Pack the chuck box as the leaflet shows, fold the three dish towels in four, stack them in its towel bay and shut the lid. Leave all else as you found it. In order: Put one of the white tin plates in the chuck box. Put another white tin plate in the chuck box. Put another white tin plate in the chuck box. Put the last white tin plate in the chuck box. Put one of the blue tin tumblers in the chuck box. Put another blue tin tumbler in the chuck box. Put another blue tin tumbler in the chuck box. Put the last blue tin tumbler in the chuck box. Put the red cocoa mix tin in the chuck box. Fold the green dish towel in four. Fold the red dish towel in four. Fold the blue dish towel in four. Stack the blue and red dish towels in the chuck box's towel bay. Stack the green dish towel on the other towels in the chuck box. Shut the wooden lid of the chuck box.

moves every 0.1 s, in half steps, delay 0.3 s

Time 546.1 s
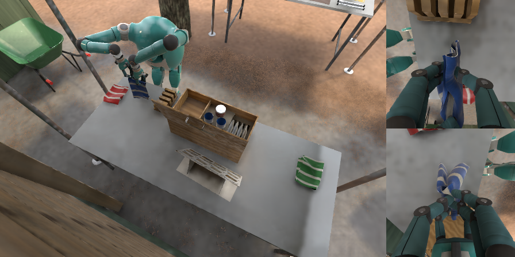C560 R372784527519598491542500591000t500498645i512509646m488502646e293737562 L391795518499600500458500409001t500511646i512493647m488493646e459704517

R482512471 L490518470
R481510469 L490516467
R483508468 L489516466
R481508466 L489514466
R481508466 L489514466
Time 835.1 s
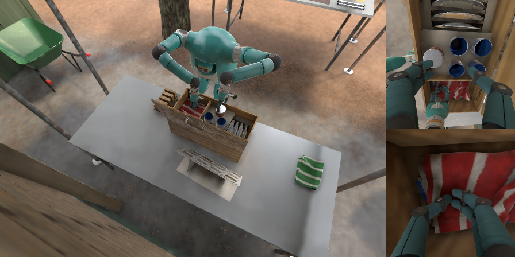C560 R494807471497600494452493413014t500488649i512520651m488518651e439719514 L537762439498600495453495412066t500543646i512459646m488459647e607707471

R501520506497504504500t500459480i500505498m500503499e514496496
R502520508499504503500t500467482e509500496
R504516509499504503500t500475485m500498500e511502495
R502508504t500487491
R500504500497502504500t500495497m500499500
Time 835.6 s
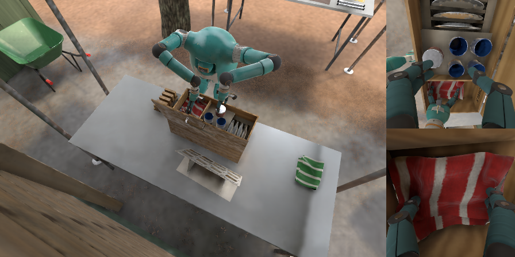C560 R492805468493599487448486416126t500427645i512575647m488576646e440716515 L537762439498600495453495412066t500543646i512459646m488459647e607707471

R497504499499504503500t500501502
R497502499498504501500t500505505
R496502497496504502500t500509506
R496502495498504501500t500512507
R495502494t500514508
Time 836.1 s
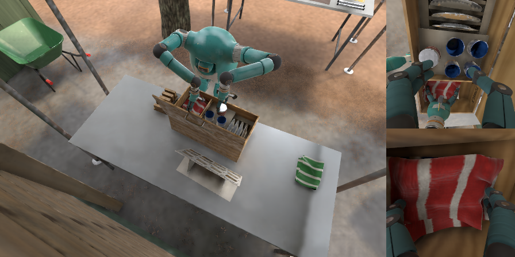C560 R491807468492599489445486417126t500409635i512574647m488574646e441717514 L537762439498600495453495412066t500543646i512459646m488459647e607707471

R494502492t500515508
R493504490498502501500t500515508
R494506492500502500500t500515507
R494506492t500514507
R491506491501500502500t500513506
